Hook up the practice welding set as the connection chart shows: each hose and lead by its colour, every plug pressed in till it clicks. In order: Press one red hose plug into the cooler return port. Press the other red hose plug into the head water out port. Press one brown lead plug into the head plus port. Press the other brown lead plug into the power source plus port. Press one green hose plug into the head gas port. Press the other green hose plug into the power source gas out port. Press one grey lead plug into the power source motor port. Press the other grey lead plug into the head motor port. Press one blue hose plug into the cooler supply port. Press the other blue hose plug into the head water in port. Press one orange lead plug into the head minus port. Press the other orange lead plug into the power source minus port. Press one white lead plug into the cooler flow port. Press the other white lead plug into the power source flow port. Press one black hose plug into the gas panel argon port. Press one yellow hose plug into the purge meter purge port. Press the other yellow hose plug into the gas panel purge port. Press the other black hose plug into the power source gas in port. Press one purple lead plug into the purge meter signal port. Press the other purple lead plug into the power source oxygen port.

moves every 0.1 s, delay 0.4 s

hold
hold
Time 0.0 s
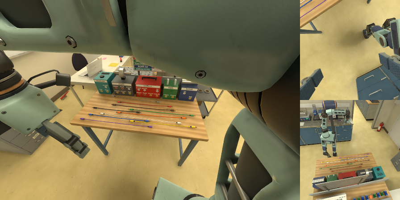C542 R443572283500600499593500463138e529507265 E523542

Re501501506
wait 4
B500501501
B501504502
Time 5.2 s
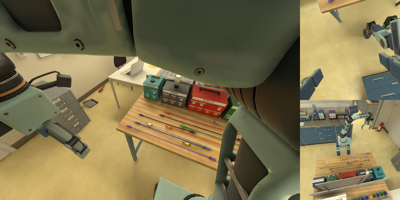C542 R443573283500600499593500463138e529508267 E523542

R500520500e500520500
R500520500e500520500
R500520500e500521500
R500520500e500521500
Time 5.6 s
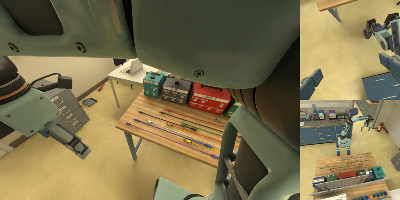C542 R443574283500600499593500463138e530508267 E523542

R500520500e500521500
R500520500e500521500
R500521500e500521500
R500521500e500520500
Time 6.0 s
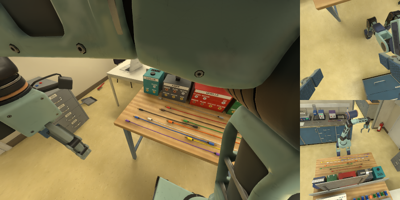C542 R443574283500600499593500463138e530509267 E523542

R500519500e500520500
R500513500e499520500
R500507500e499514500
hold
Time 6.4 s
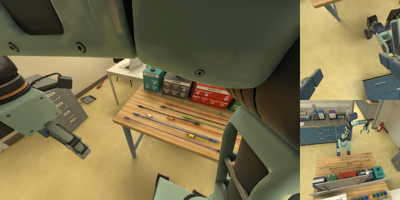C542 R443574283500600499593500463138e530508267 E523542

hold
hold
hold
hold
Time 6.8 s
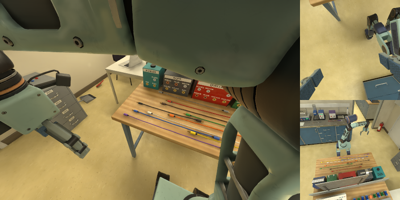C542 R443572283500600499593500463138e530508267 E523542

hold
R502501503
R505503509500501499500
R509504515
R513506521499502499500
R519507526498502498500
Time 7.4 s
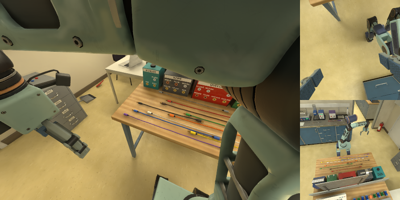C542 R443572283500600499593500463138e529508267 E523542

R524508531498503497500
R528509534498504497500
R534511537498504498500
R541512540497504498500
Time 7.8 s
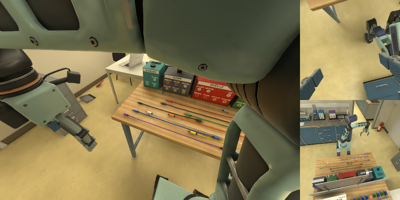C542 R446573289501600499592498461138e531508267 E523542

R548512541497505498500e511498497
R555513540496506498500e511498496
R561514537495506498500
R568514535495507499500
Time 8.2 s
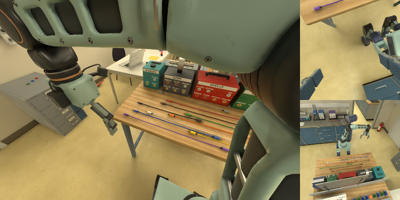C542 R458578304504600495590494457138e535507269 E523542

R572514530495508500500
R578513523495508501500
R580514517495508503500
R580514510496507506500
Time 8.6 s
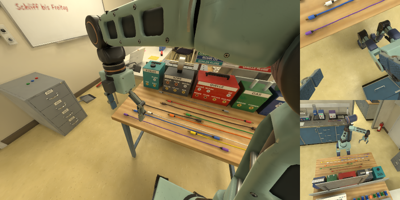C542 R482583321506599488586489450138e540507268 E523542

R581514505498506508500
R580513501501505510500
R579513496504504511500
R575513493507502511500
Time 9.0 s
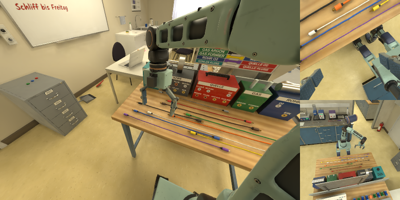C542 R514589332500598480580487441138e547506266 E523542

R568511493511500510500
R562509497516498509500
R558508499519496506500
R557506499520495502500
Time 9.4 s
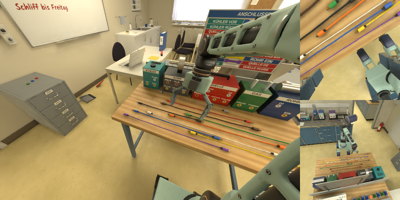C542 R549595333483597481576500435138e553505261 E523542

R556505497520495498500
R558504494519496495500
R559502489518497493500
R558502484517498490500
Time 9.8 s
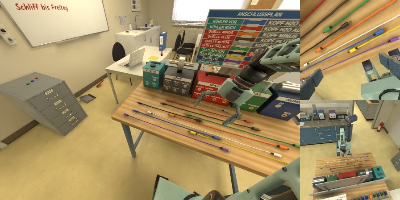C542 R577599332468595501575526440138e558505258 E523542

R558502479515498488500
R556501476513499487500
R554500472511500486500
R550500469509500485500
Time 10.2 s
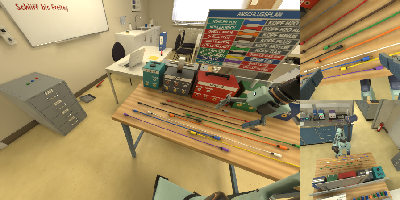C542 R603601329471592527580538454138e562506255 E523542

R546500467507500485500
R542500466505501486500
R537499466503502487500
R532499467502502488500
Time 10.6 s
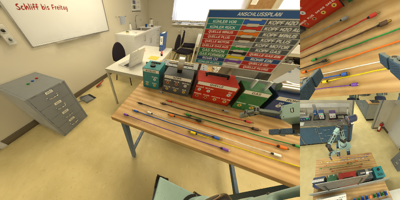C542 R627602319487588545587532463138e564506251 E523542

R528500470501502489500
R523500473500501491500
R518500476499501493500
R514499480499501494500
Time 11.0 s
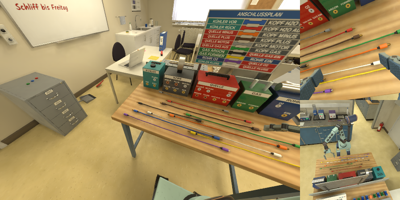C542 R646602305505585553592517465138e565506248 E523542

R510499487500501495500
R506500492500501497500
R502501496
hold
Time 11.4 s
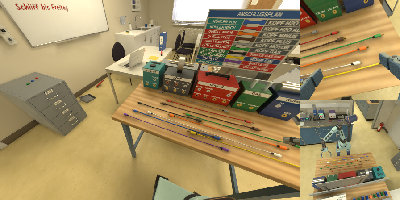C542 R657602293517583554593505464138e565506246 E523542

R500500500
hold
hold
E488500
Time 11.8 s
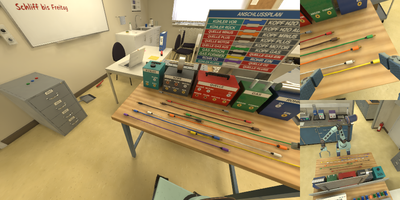C542 R660601289521582554593500463138e565506245 E523542

E461499
E429498
E404497
E398497
E414497
